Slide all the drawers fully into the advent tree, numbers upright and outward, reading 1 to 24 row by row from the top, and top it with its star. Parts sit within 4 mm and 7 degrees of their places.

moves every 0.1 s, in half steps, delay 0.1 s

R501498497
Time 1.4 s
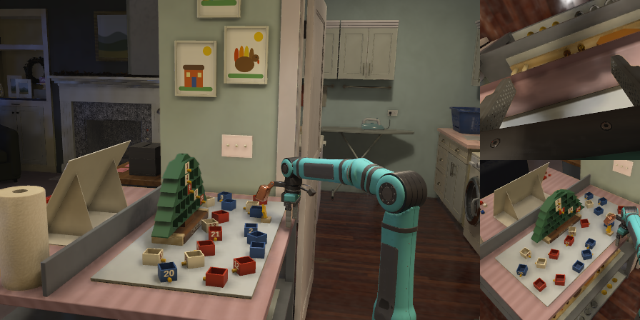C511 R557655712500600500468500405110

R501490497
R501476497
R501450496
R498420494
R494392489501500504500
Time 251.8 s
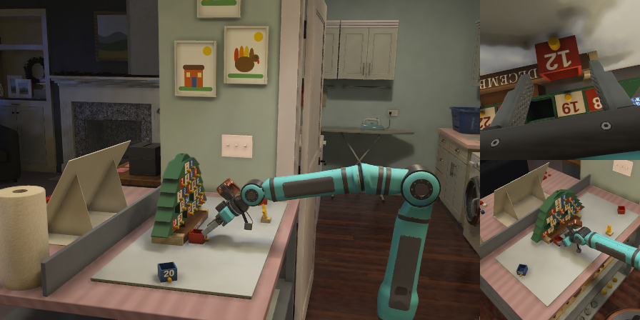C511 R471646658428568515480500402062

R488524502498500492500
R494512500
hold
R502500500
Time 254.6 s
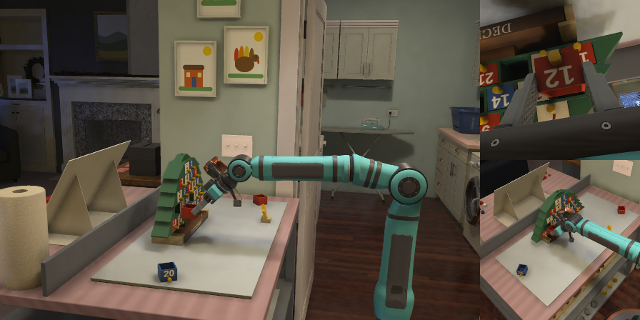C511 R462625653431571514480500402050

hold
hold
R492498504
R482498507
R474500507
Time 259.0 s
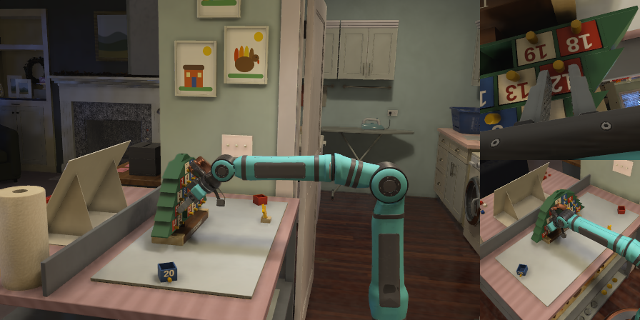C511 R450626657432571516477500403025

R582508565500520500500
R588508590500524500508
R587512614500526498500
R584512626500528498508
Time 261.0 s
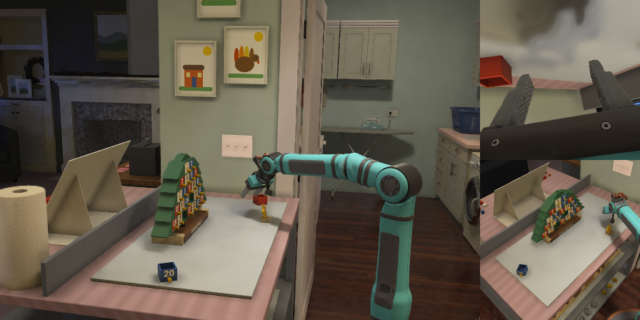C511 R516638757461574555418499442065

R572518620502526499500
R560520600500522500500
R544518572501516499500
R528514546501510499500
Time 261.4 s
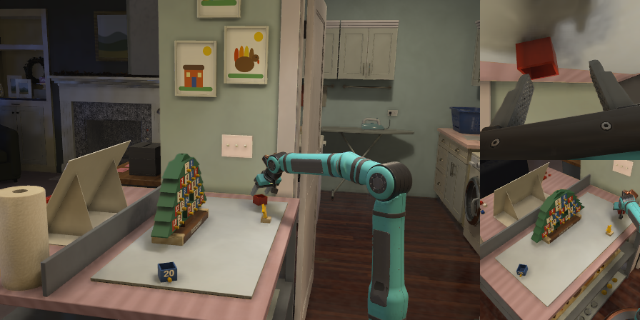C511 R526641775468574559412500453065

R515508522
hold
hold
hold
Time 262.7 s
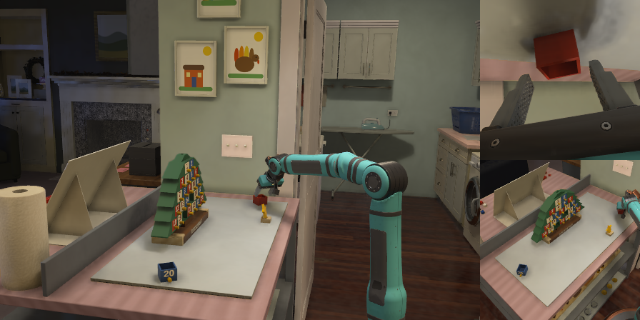C511 R530643781471574560410500457065

R490524518
R489534525500500500494
R489534525
R492526519
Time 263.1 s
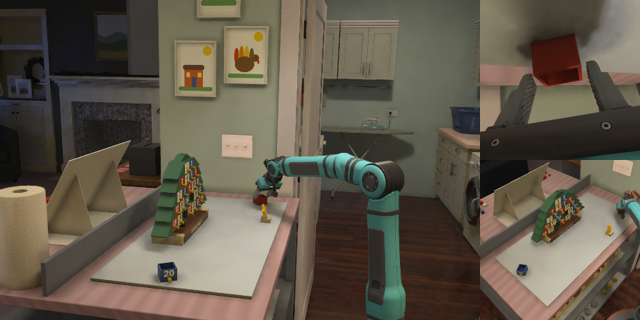C511 R528649785472575560410500457059

R495514509
hold
hold
hold
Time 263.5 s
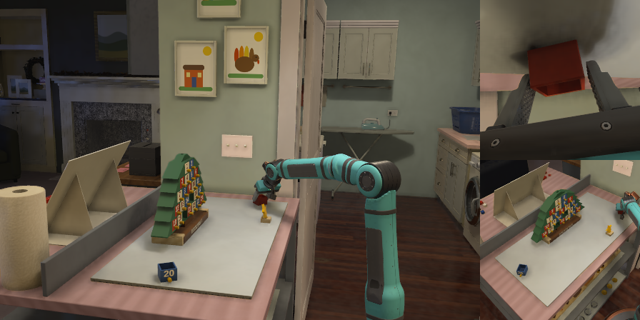C511 R527651786471575560410500457059

R501496498500502500486
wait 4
R503498497500500500493
R503498497500500500504
hold
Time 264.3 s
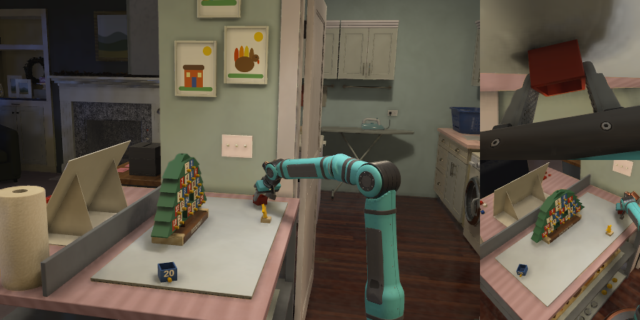C511 R527651786472575560409500458050

hold
R500496497
hold
hold
R501482498
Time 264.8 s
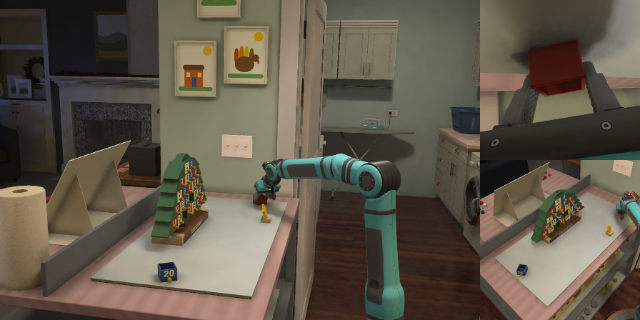C511 R527651786472575560409500458050

R501466496502504501500
R499444486502514501500
R494432469500526500500
R488432442500542500500
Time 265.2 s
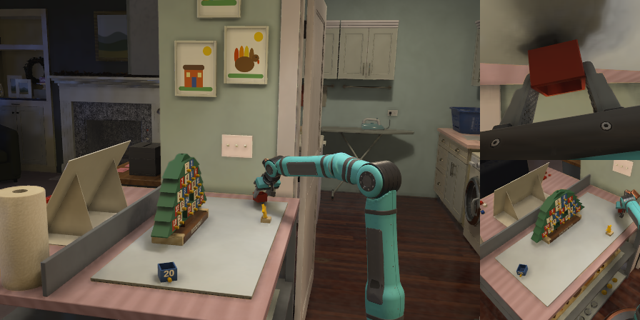C511 R527644785476574562407500463050

R483442415500558500500
R475462387500572500500
R470478369500582500500
R468492355500590500500
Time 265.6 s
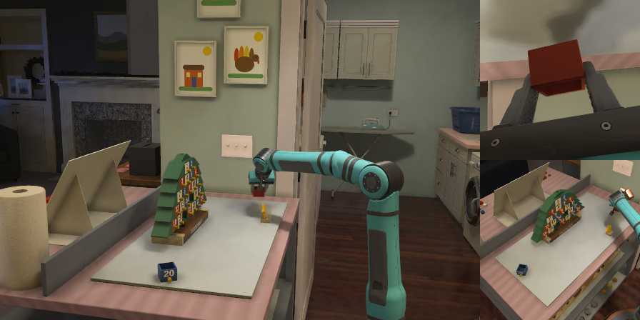C511 R523636768500575567400500500050

R466498350501592498500
R470506356500588498500
R473516374498578498500
R480534404498562500500
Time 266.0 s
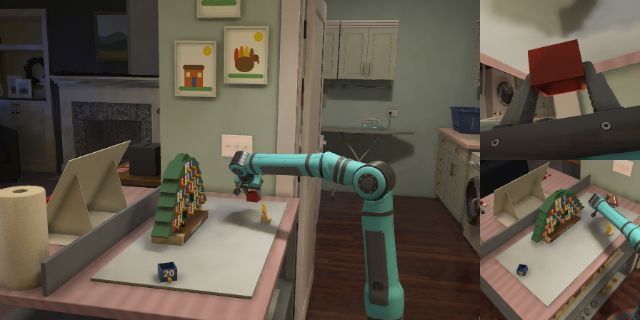C511 R518637745532574560412499548050

R487548435498544500500
R494558464497528499500
R500558483497516499500
R502546495
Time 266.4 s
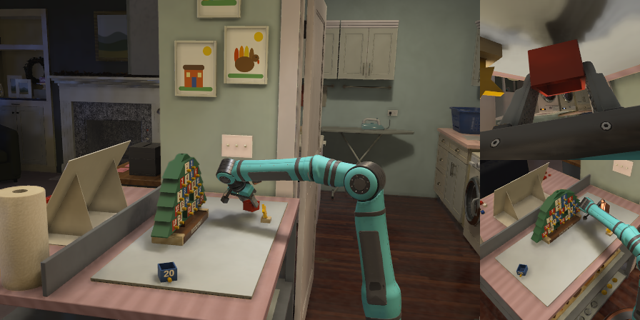C511 R516646737544574551424500565050

R504532498498504501500
R502516499
hold
hold
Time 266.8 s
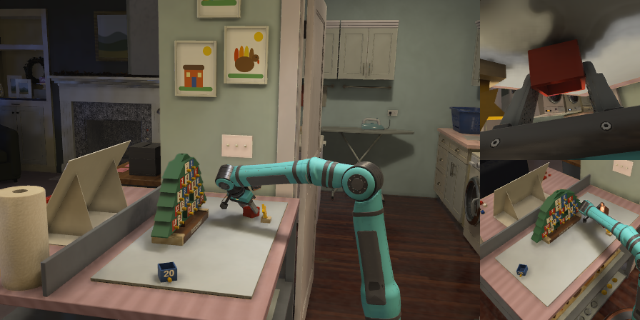C511 R516650737545574550425500566050

hold
R501498497500500500515
hold
hold
R502498499
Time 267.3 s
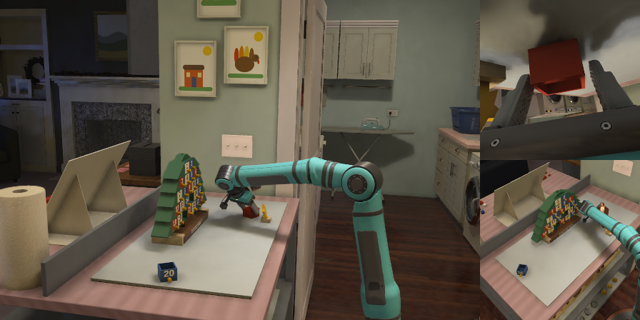C511 R516650737545574550425500566065

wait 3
R502484499500492500500
R502470499502480499500
R504450498502460499500
R506438499502440499500
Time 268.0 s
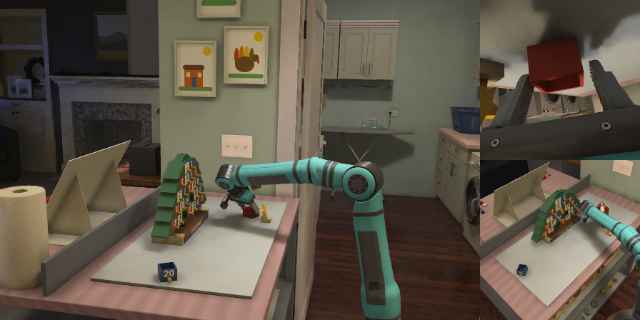C511 R516649737543574551423501563065

R508430503503418501500
R508432506502404501500
R509436506502394502500
R508442508502392500500
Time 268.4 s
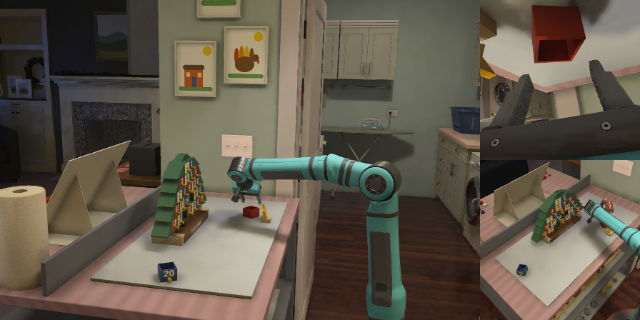C511 R517637738514574566402500520065

R509450507502398500500
R509454507504406501500
R508460506503414503500
R507464507502420504500
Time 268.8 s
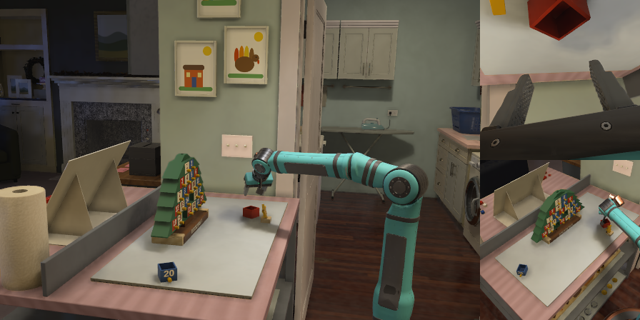C511 R518630739480574564405501469065

R508470506500424503500
R507478507501426501500
R508488507501426502500
R508496505502424503500
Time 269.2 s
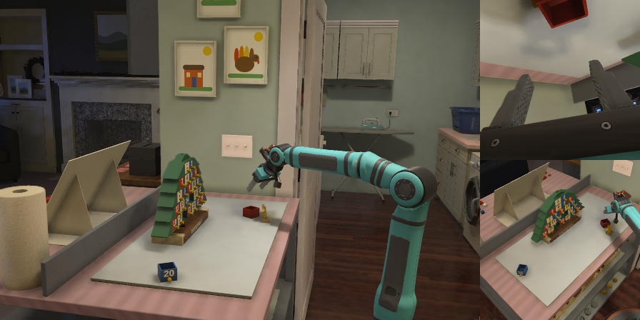C511 R519626740453574549428500431065

R507506505502422504500
R506518506501416504500
R508530506501410504500
R509542507500402504500
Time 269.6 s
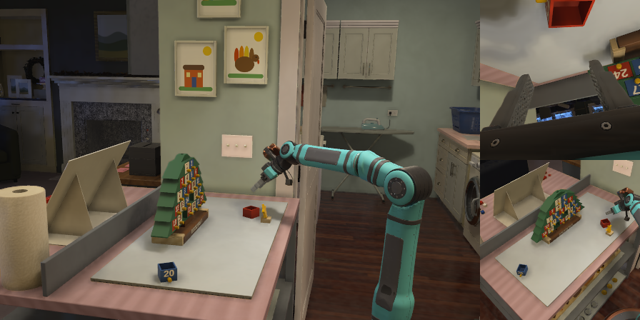C511 R520627742436573524464500407065

R508548508500396502500
R509550509500390502500
R510552509497390501500
R510546507496400503500
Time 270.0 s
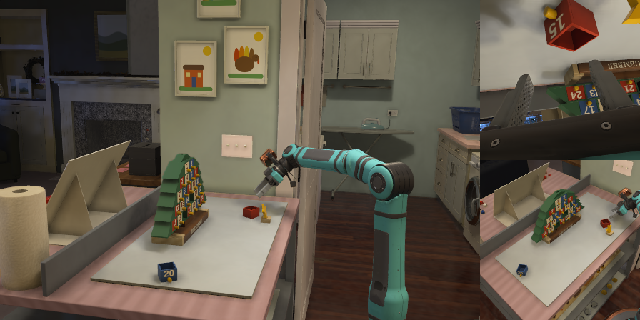C511 R521634743432572486521501402065

R509540504497412500500
R508528500497434500500
R506520498499456498500
R503510498498476501500
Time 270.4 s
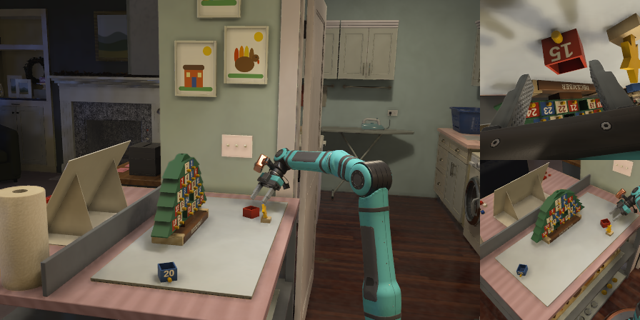C511 R523642745449571451570500428065

R502504496500490500500
hold
hold
R501496497
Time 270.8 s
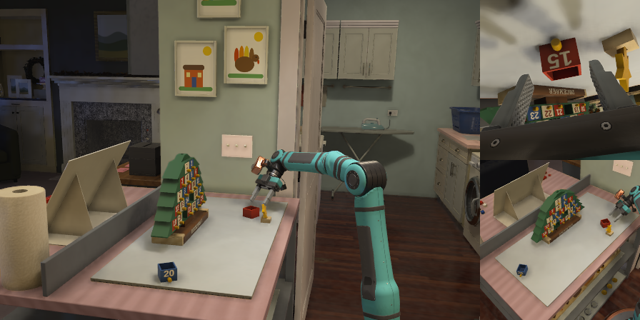C511 R523643745453571447575500433065

hold
R498500496
R495508491
R489520483
R480530475
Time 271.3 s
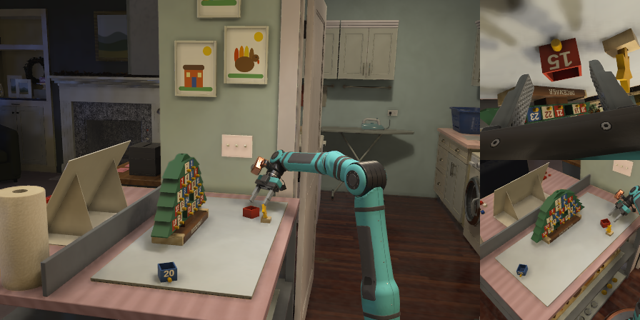C511 R522644744453571447574500433065

R478534471500498500494
R480530475
R489520483
R494510489
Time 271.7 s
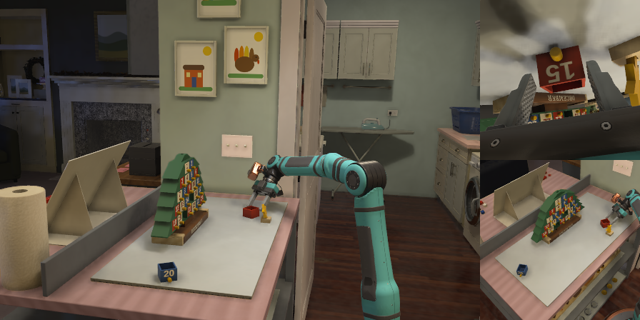C511 R518650740453571447575500434059

hold
R501498497
R502498499500500500486
hold
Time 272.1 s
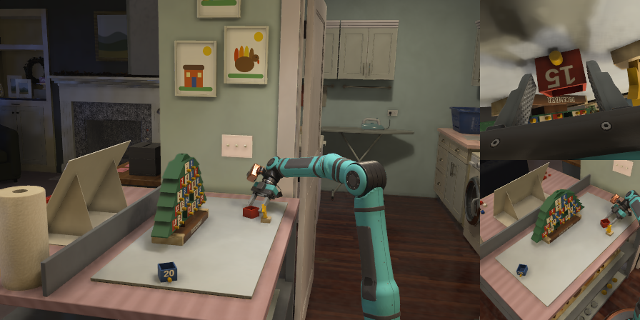C511 R518651740453571447575500434050

hold
hold
R501498497500500500493
R501498497500500500504
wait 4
R500486496502504499500
R495474491500510500500
R484456479500520500500
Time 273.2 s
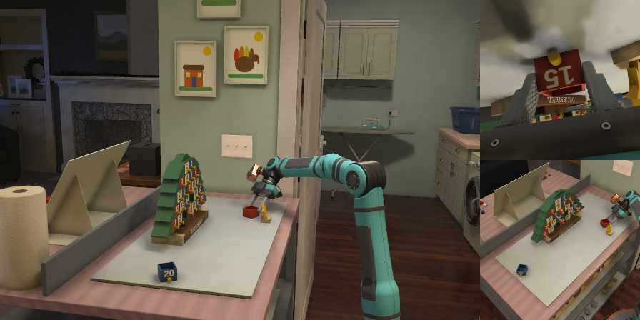C511 R518651740453571447575500434050

R469446464500530500500
R448442442500542500500
R431442423503552501500
R415448408501558502500
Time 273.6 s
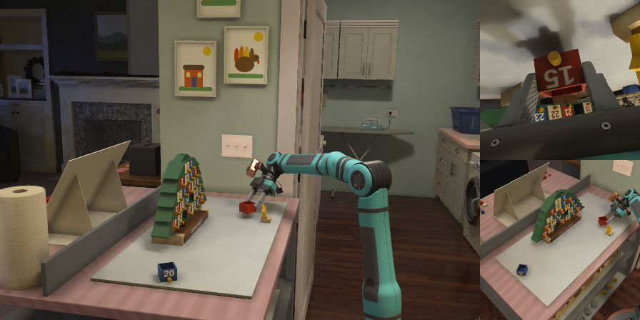C511 R512642734445571456561499421050

R410452401501562502500
R407456401501562501500
R408458401502562501500
R411458404500560503500
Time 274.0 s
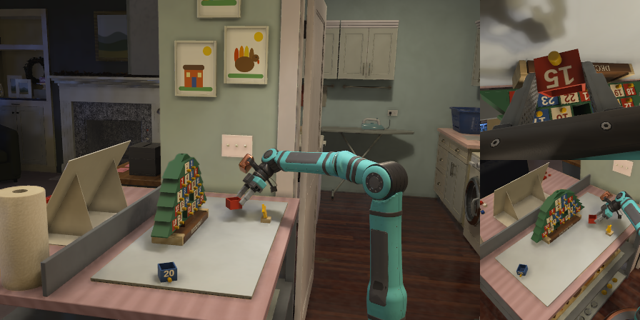C511 R499635720435571475535499406050

R413460406501558503500
R416462410501554503500
R417464417501550503500
R425468432501542502500
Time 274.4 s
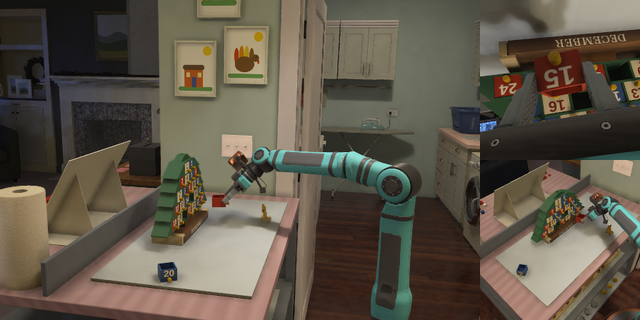C511 R482629703430571501498500400050

R437474449502532502500
R455484470500520502500
R471492486
R486494495
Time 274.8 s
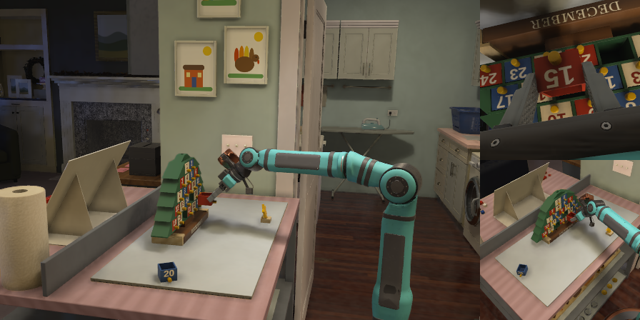C511 R472625695431571514480500402050

R496496498500502500500
R500496498
hold
hold
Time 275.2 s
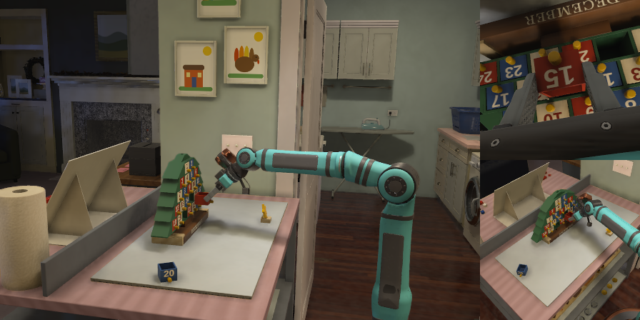C511 R471625695431571515479500402050

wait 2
R502498500
R504498500
hold
R504498500
hold
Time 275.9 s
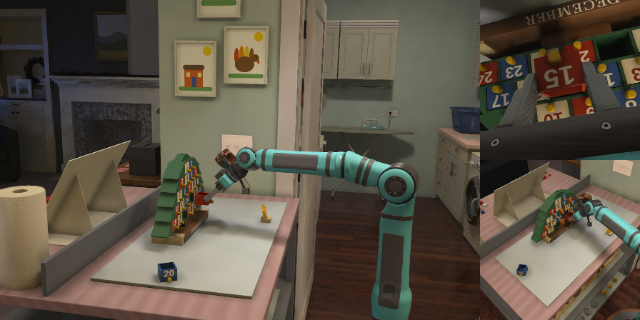C511 R471625695431571515479500402050

hold
R490498502
R480498503
R474498503
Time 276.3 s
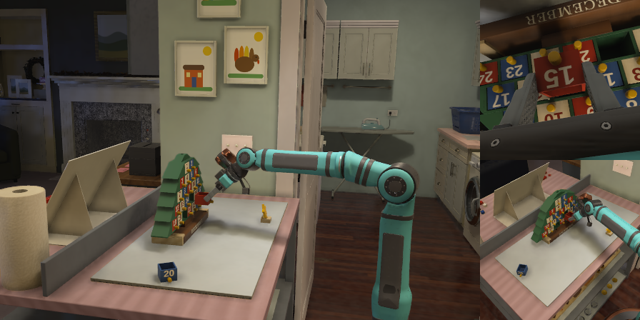C511 R470625695431571515479500402050

R476498503
R480498503
R480496505
R472498505
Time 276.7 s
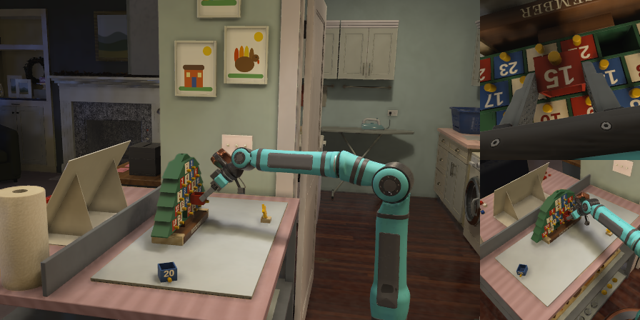C511 R465625696431571515479500402050

R464498507
R460498507
R464498507
R478496503
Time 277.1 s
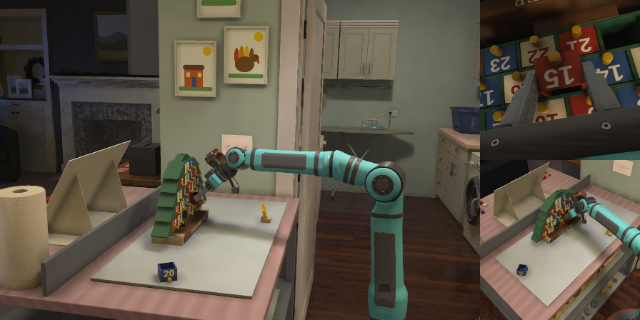C511 R460625698431571515479500402050

hold
hold
hold
hold
R502498498500500500510
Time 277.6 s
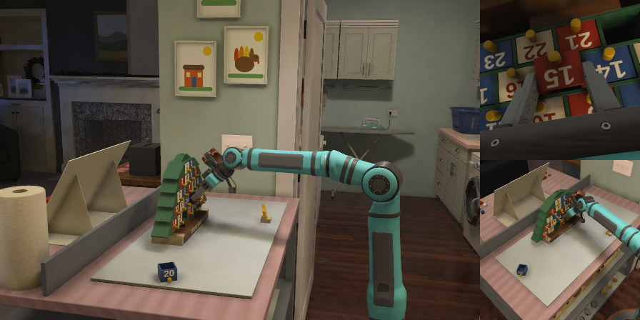C511 R458625698431571515479500402050

R504498498500500500508
R518500495
R532502493
R536500491
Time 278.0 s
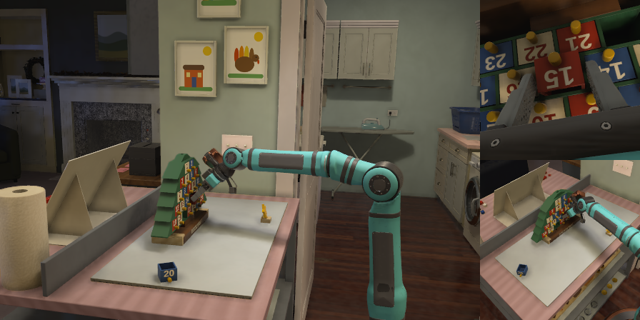C511 R459625698431571515479500402058

R528500493
R516498496
R508498498500500500463
R500498500
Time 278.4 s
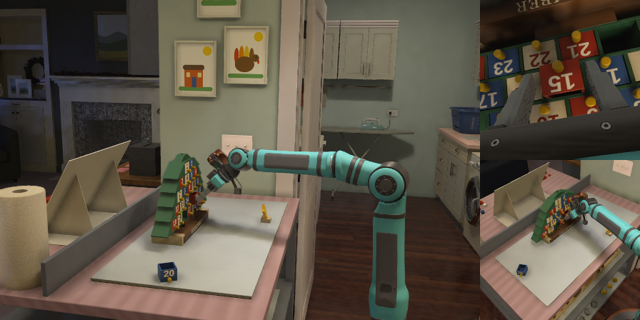C511 R463626697431571515479500402057

R496498500
R484498503
R476498505
R470498505
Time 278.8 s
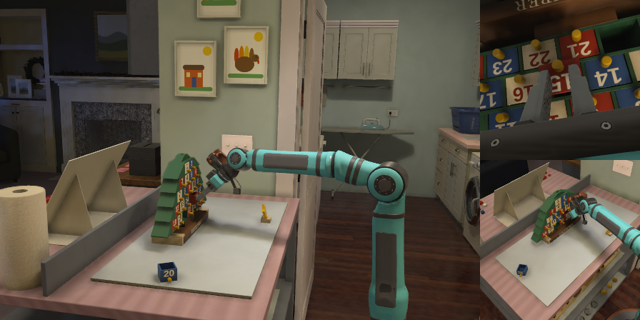C511 R461626697431571515479500402021

R474498505
R480498501
R488496502
R494496500
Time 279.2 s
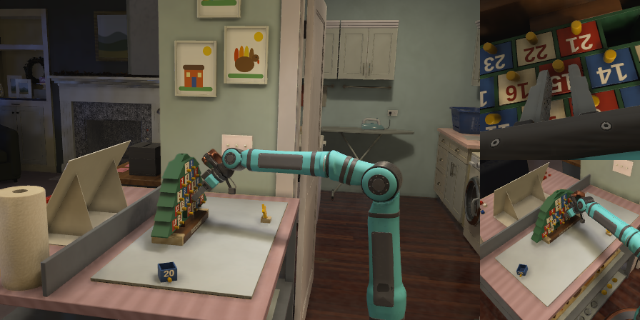C511 R457626698431571515479500402021

hold
hold
R512498494500502500500
R522498487500506498505
R535500465498512496500
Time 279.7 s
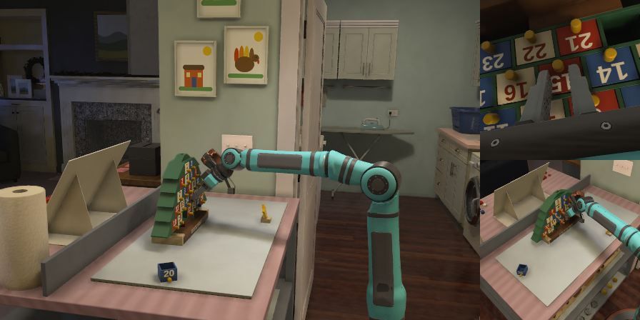C511 R457626698431571515479500402021

R537502439498520494508
R529508406496526490500
R516510380498532488510
R500516358495534488500
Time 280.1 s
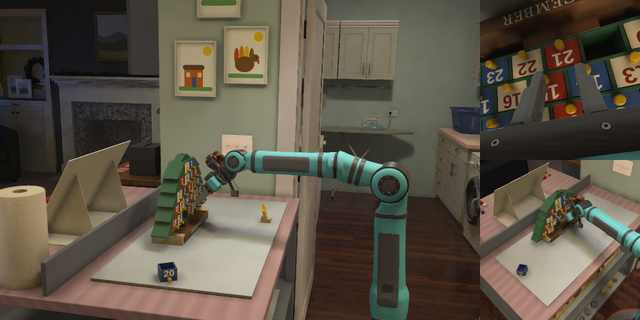C511 R462627687436574522468500405043

R491518346495536488509
R487516342494536489500
R484516342494536489508
R482516342491536490500
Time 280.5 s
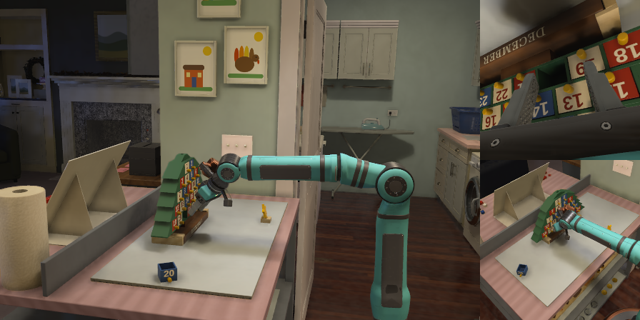C511 R460630659448579533447501416061

R483518340491536490504
R482520341490536489500
R484518341489536489500
R483520343489536490500
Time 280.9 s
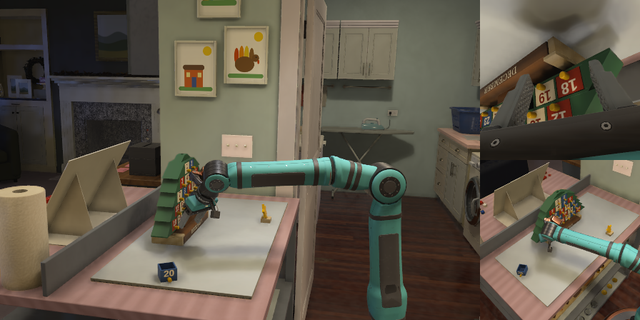C511 R457633632461583539430501429065

R484518342488536490500
R484520341488536491500
R483520341487536491500
R481520343487534492500
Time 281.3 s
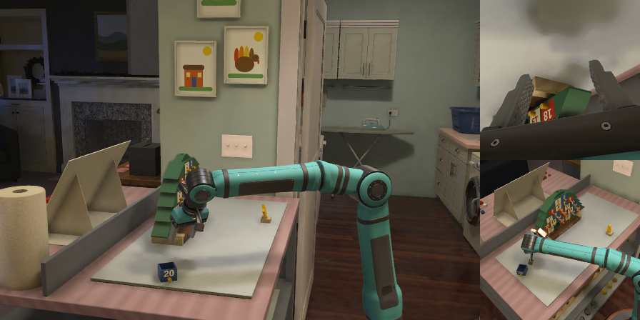C511 R454637606473587541417500445065

R483520348487534492500
R485522362488530495500
R487524383488526495500
R492522416490520496500
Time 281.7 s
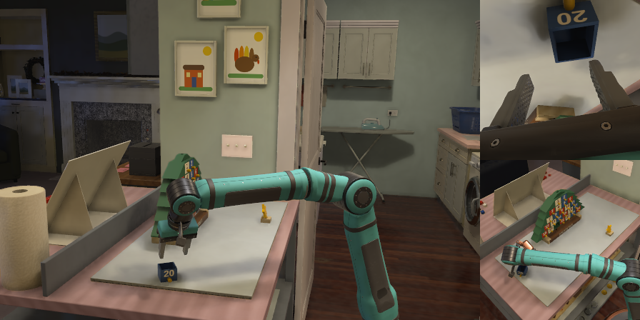C511 R451640582483590540408500461065

R496520448
R500512475496506499500
hold
hold
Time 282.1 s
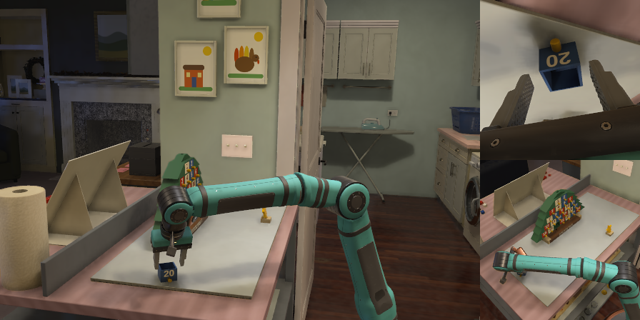C511 R450643575486591539406500466065

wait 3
R503496503
R502496504
hold
hold
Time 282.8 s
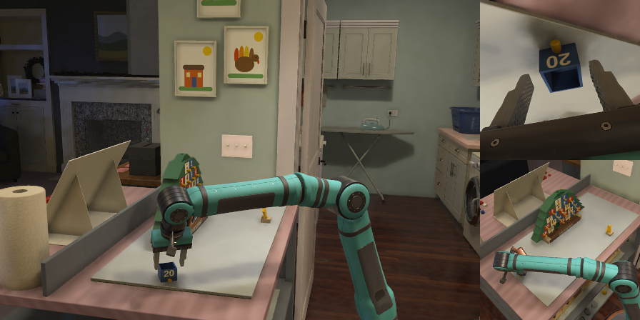C511 R450643575486591538406500466065

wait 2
R503504503
R502512507
R500524511500502500500
R498532514500502500494
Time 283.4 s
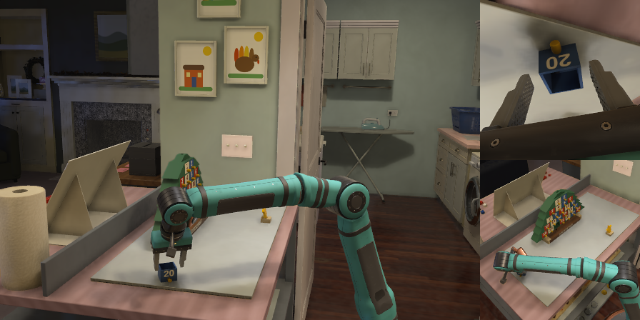C511 R450645576487591538406500466065

R498532514
R498526511
R500514508
hold
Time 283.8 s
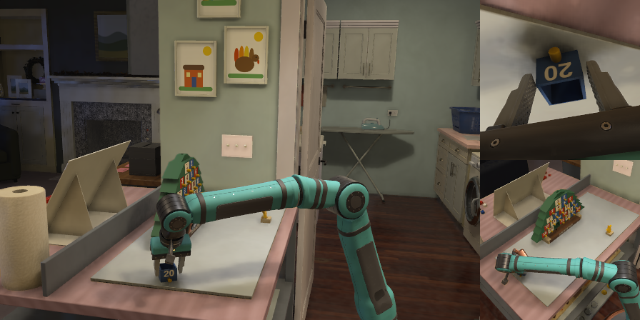C511 R449651578487591538406501467059

hold
hold
R501496501500500500486
hold
hold
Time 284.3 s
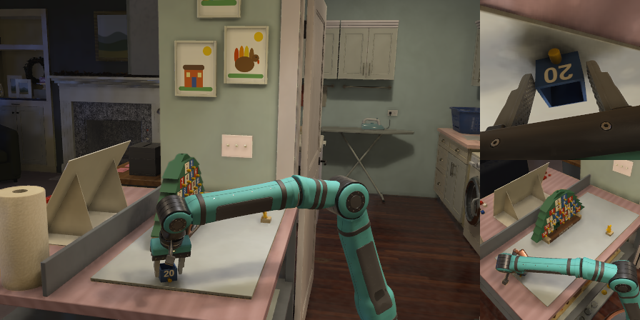C511 R449651578487591538406501467050

hold
hold
R504496501500500500493
R504496501500500500504
hold
hold
R501498501
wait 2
R501494501
R501492501499502501500
hold
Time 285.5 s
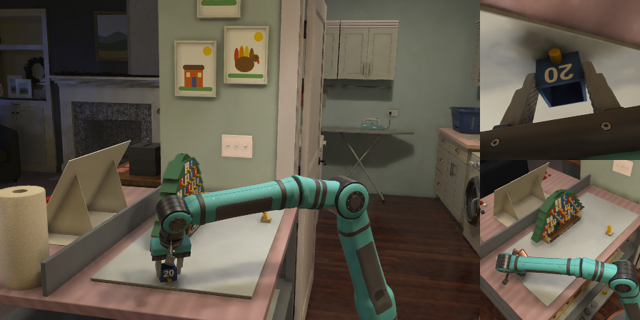C511 R449651578487591538406501467050

R503494500499504501500
hold
R503500500
hold
